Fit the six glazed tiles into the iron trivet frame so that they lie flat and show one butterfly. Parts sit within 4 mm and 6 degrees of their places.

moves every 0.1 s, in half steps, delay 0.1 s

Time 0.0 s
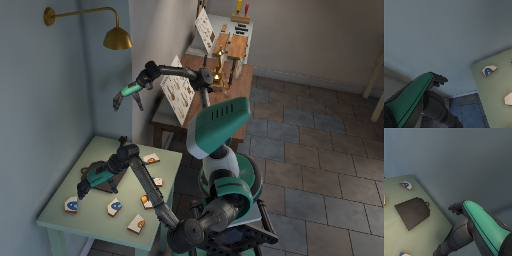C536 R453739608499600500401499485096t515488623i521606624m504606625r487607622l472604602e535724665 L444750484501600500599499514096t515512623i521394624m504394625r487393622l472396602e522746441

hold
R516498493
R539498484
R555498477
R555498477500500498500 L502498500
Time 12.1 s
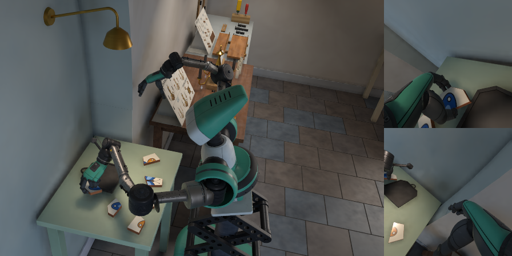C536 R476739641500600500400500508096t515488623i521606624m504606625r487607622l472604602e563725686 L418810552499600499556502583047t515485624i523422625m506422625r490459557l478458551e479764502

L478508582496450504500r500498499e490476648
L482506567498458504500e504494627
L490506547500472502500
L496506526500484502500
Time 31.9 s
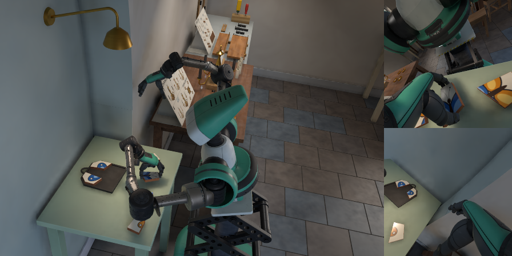C536 R476739641500600500400500508096t515488623i521606624m504606625r487607622l472604602e563726686 L482810574500600499406500465071t515495625i524410626m506409625r490459559l479460553e481771492

L439492504502430500500e515494465
L441494505502430500500e515496463
L439492504502430500500r500499499l500499499e515492467
L439494504502430500500e513492471
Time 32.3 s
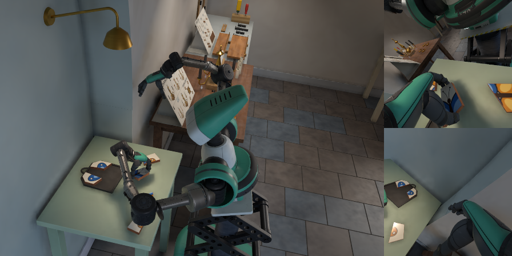C536 R476739641500600500400500508096t515488623i521606624m504606625r487607622l472604602e563726686 L468809575501600500439501421070t515495625i524410626m506408625r490458557l478459551e485769484

L439494504502430502500e515488471
L441496507502430502500e512488477
L441496507502430502500e509484485
L441498505502430502500e507484489
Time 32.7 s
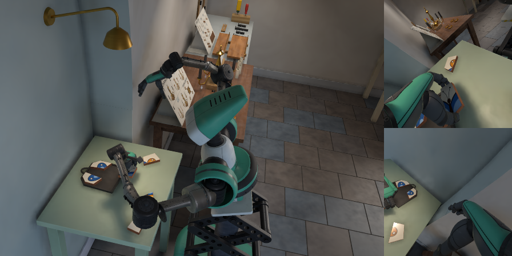C536 R476739641500600500400500508096t515488623i521606624m504606625r487607622l472604602e563725686 L455808577501600501485501401070t515495625i524410626m506408625r490458556l478458551e487766479

L439498504502430502500e507480489
L441500507502430502500e502478498
L441500507502430502500e497476506
L441502509502430502500e495474512
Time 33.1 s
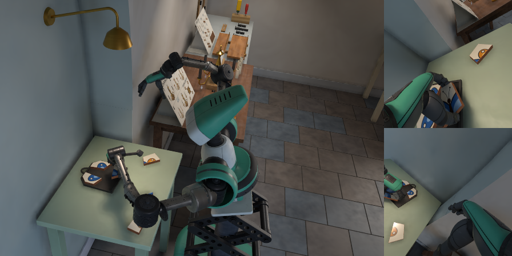C536 R476739641500600500400500508096t515488623i521606624m504606625r487607622l472604602e563725686 L442808578500600502535502406070t515495625i524410626m506408625r490458556l478458551e487762479

L441504507502430504500
L439502506500430504500
L441504507500430502500
L439506508500428502500
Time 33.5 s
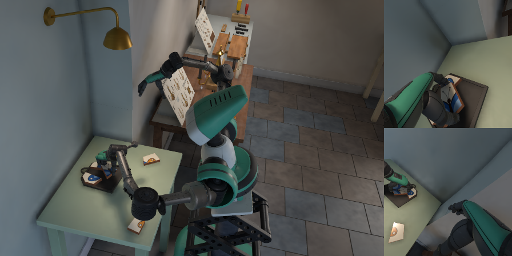C536 R476739641500600500400500508096t515488623i521606624m504606625r487607622l472604602e563725686 L429809579499600502576502435070t515495625i524410626m506408625r490458556l478458551e484758485

L443506509500432504500e479486558
L447504507500438504500e480486560
L457502504498450504500
L472504503498464502500
